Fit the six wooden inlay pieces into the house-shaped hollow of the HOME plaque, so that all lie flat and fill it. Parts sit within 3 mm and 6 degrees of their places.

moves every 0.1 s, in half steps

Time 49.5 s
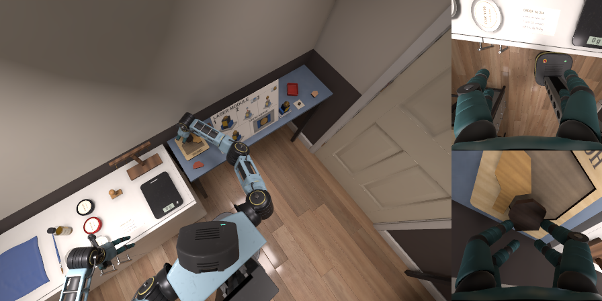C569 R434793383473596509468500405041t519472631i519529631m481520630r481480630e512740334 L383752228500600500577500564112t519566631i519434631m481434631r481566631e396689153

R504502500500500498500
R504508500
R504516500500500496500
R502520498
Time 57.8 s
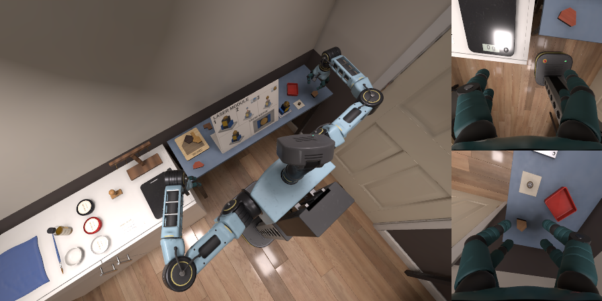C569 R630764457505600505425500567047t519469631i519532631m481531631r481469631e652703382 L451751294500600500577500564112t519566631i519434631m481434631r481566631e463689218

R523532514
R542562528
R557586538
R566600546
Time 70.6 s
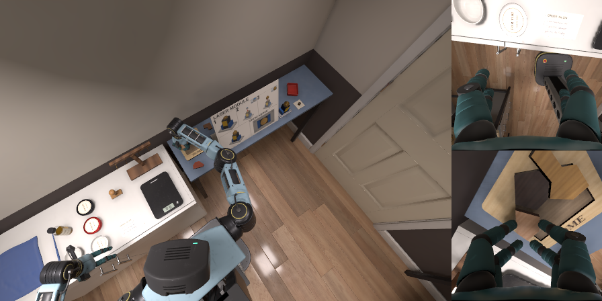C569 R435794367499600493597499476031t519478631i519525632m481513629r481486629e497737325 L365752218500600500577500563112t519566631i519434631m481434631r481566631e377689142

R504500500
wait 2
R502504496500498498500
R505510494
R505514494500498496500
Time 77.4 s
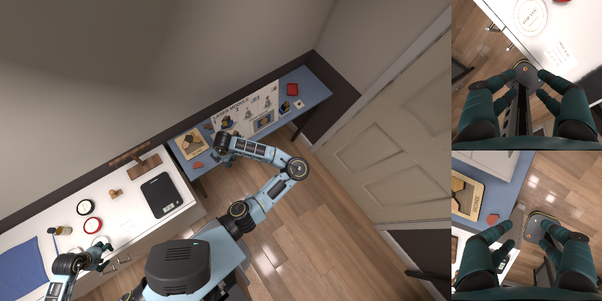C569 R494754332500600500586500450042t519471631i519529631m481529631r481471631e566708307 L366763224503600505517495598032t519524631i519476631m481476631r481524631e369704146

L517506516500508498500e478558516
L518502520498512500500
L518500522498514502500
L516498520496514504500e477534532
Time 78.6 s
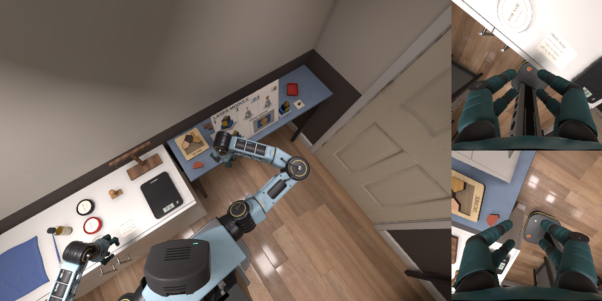C569 R495754332500600500586500450042t519471631i519529631m481529631r481471631e566708307 L371763231500600500531500595032t519524631i519476631m481476631r481524631e362715155

hold
hold
hold
B500496500
B500487500
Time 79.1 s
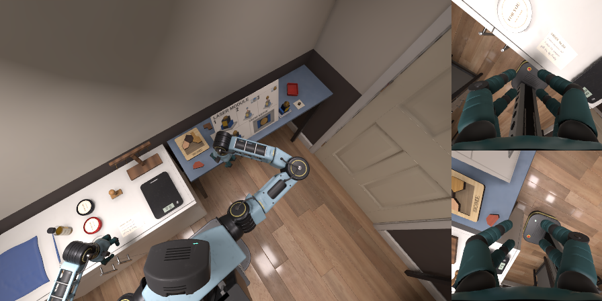C569 R495754332500600500586500450042t519471631i519529631m481529631r481471631e566708307 L371763231500600500531500595032t519524631i519476631m481476631r481524631e362715156

B500477500
B500467500
B499458500
B499450499
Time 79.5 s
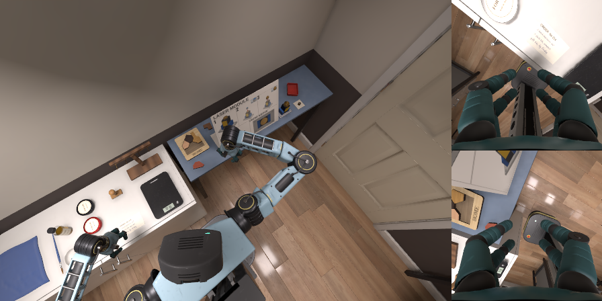C569 R504754340500600500586500450042t519471631i519529631m481529631r481471631e576708315 L381764239500600500531500595032t519524631i519476631m481476631r481524631e372715164

B499443499
R502500498 B500438500
B500435500
B499434499
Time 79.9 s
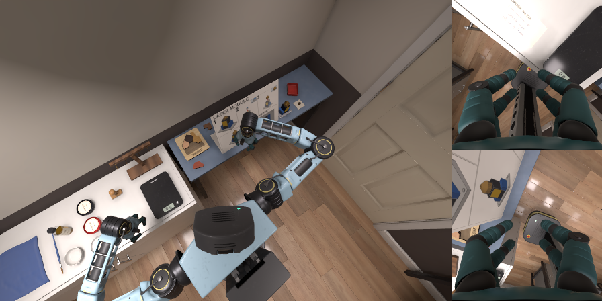C569 R522754354500600500586500449042t519471631i519529631m481529631r481471631e596708331 L398763253500600500531500595032t519524631i519476631m481476631r481524631e392715179

B499433499
B499434500
B500437500
B500441500
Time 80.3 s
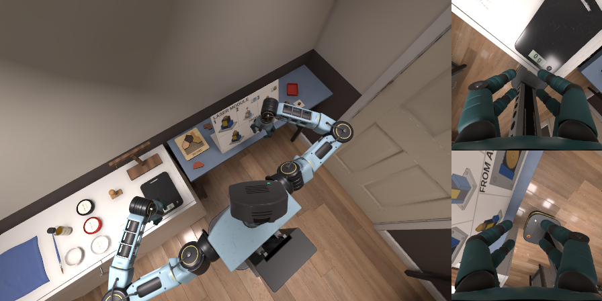C569 R546754373500600500586500449042t519471631i519529631m481529631r481471631e618708347 L422763272500600500531500595032t519524631i519476631m481476631r481524631e413715197

B500447500
B499455500
B499464499
B500473499
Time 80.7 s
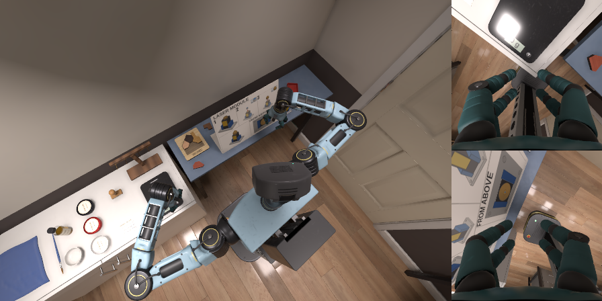C569 R562754386500600500586500449042t519471631i519529631m481529631r481471631e633708360 L438763285500600500531500595032t519524631i519476631m481476631r481524631e428715209

B500482500
B500492499
B503499492
B509501479
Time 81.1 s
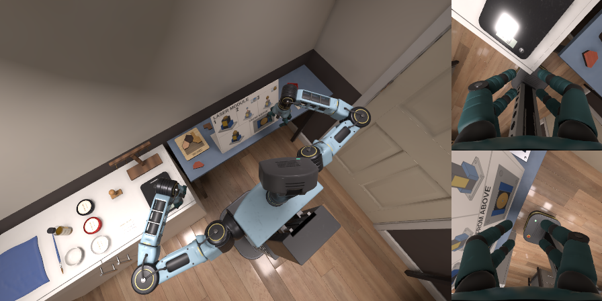C569 R566754388500600500586500448042t519471631i519529631m481529631r481471631e637708362 L441763289500600500532500595032t519524631i519476631m481476631r481524631e431715213

B516500464
B523499450
B528498439
B531497431
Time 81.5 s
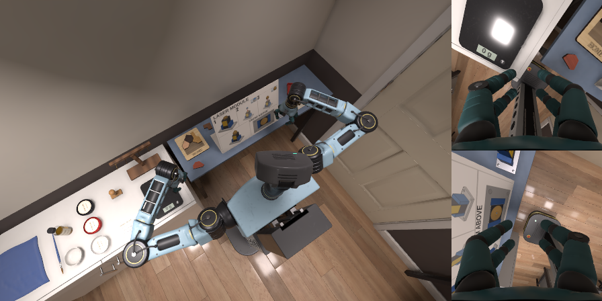C569 R577754392500600500578500438042t519471631i519529631m481529631r481471631e644708357 L440763310500600500544500590032t519524631i519476631m481476631r481524631e420715236

B533497427
B533498425
B532498427
B529498433
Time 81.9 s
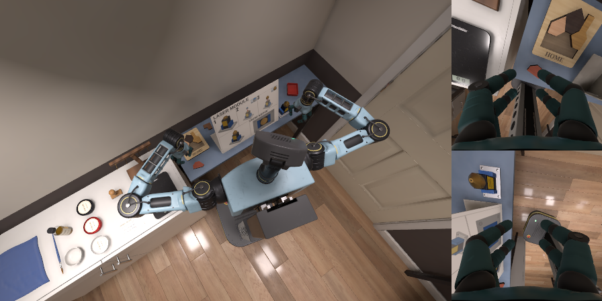C569 R595754395500600500563500422042t519471631i519529631m481529631r481471631e653708346 L444763344500600500562500578032t519524631i519476631m481476631r481524631e409715276

B525498443
B520499455
B514499469
B507500484
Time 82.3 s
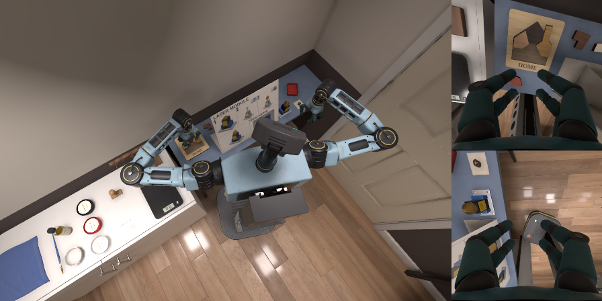C569 R608754395500600500552500414042t519471631i519529631m481529631r481471631e658708338 L451763365500600500572500569032t519524631i519476631m481476631r481524631e407715302

hold
hold
hold
hold
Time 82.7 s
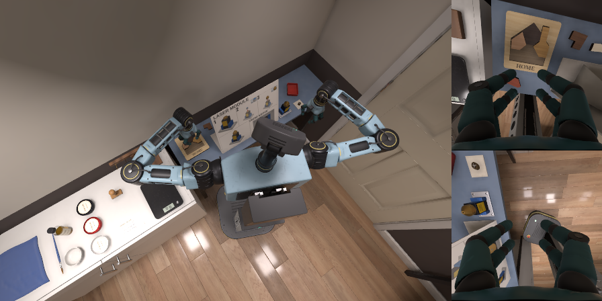C569 R608754394500600500551500414042t519471631i519529631m481529631r481471631e659708337 L451763366500600500573500568032t519524631i519476631m481476631r481524631e407715304

hold
hold
hold
hold
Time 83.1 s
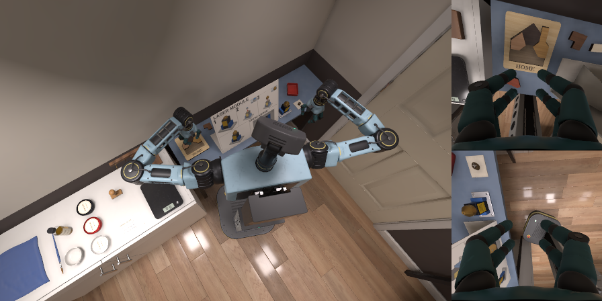C569 R608754395500600500551500414042t519471631i519529631m481529631r481471631e659708338 L451763366500600500573500568032t519524631i519476631m481476631r481524631e407715304

E509501
E531502
E563504
E596506
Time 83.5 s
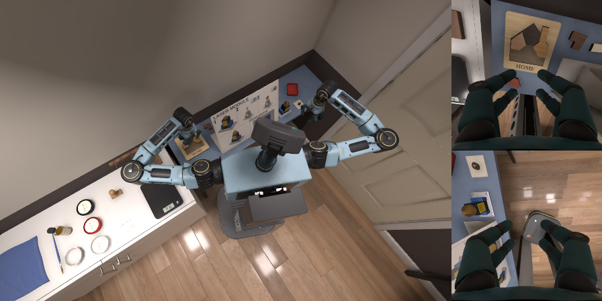C569 R608754395500600500551500414042t519471631i519529631m481529631r481471631e659708338 L451763366500600500573500568032t519524631i519476631m481476631r481524631e407715304

E625508
E645509
E655510
E654509
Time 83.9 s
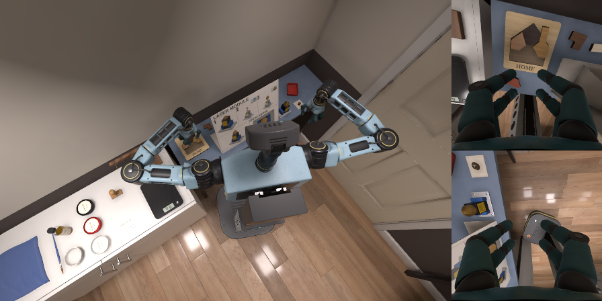C569 R608754395500600500551500414042t519471631i519529631m481529631r481471631e659708338 L451763366500600500573500568032t519524631i519476631m481476631r481524631e407715304

E642509
E620507
E589506
E554503
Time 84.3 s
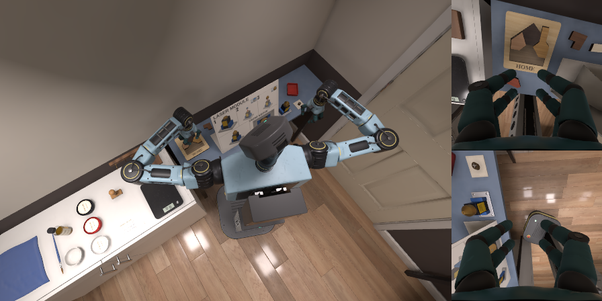C569 R608754395500600500551500414042t519471631i519529631m481529631r481471631e659708338 L451763366500600500573500568032t519524631i519476631m481476631r481524631e407715304

hold
hold
hold
hold
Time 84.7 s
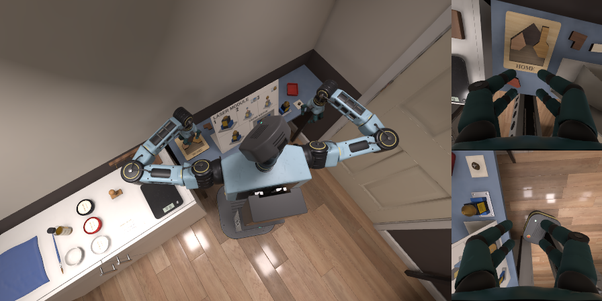C569 R608754395500600500551500414042t519471631i519529631m481529631r481471631e659708338 L451763366500600500573500568032t519524631i519476631m481476631r481524631e407715304

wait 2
L510508512500514500500
L521518529499532498500
L538532552497556497500
L550542570497576497500
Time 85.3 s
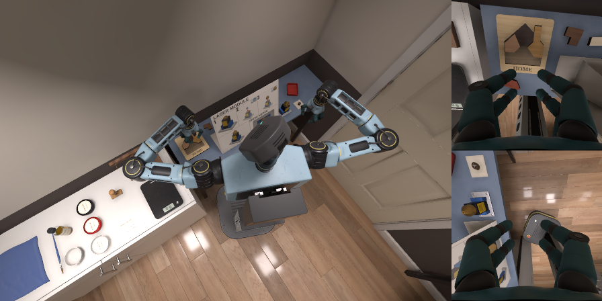C569 R608754394500600500551500414042t519471631i519529631m481529631r481471631e659708338 L454766370501600499582500557032t519524631i519476631m481476631r481524631e407718310

L560548583499590498500
L567552588499598498500
L568554589500600500500
L568554589500602500500
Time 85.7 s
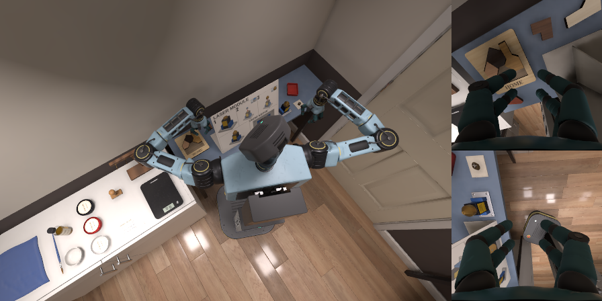C569 R608754395500600500551500414042t519471631i519529631m481529631r481471631e659708338 L464774384500600496600500508032t519524631i519476631m481476631r481524631e413726329

L569554591500600500500
L569554591500600500500
L568552589500600500500
L564550584500596500500
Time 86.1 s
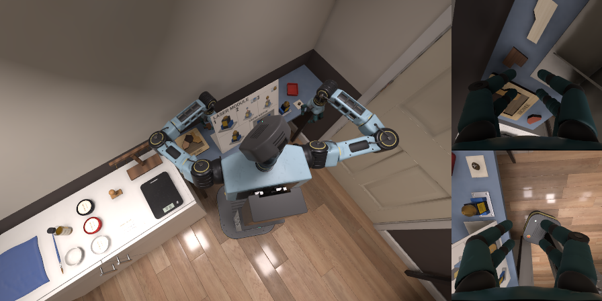C569 R608754395500600500551500414042t519471631i519529631m481529631r481471631e659708338 L475783399498600494588499453032t519524631i519476631m481476631r481524631e425732345

L554542572501580502500
L540532558501560502500
L524518535501536502500
hold
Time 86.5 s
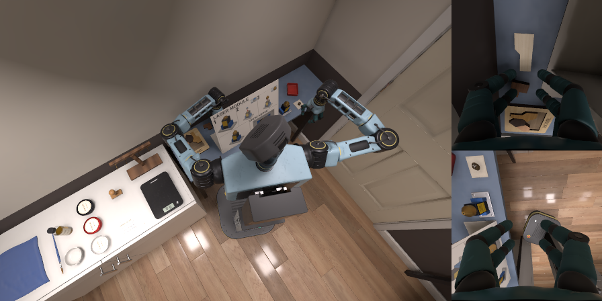C569 R609754395500600500551500414042t519471631i519529631m481529631r481471631e659708337 L482790410495600494564499423032t519524631i519476631m481476631r481524631e435733355

L503502503503506500500
hold
L499500498
hold
